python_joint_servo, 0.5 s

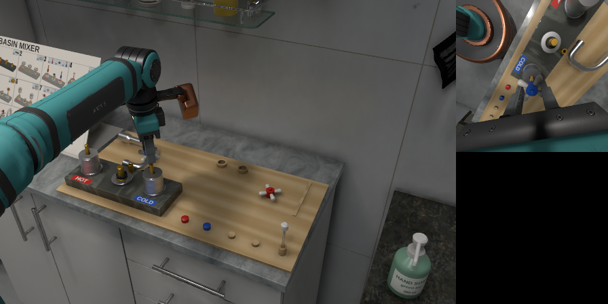R joints 7 -12 107 0 85 51, 529 -61 153, 0 0 -100, 85 52 0, 33. Base. Camera -285 -425 779, 80 17 -58, 20 -98 -1
arm.servo_j([0.130, -0.211, 1.869, 0.000, 1.481, 0.893])
arm.gripper.move(0.033)
base.move(0.000, 0.000, 0.000)

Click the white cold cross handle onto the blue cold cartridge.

arm.servo_j([0.133, -0.211, 1.888, 0.000, 1.462, 0.890])
arm.gripper.move(0.000)
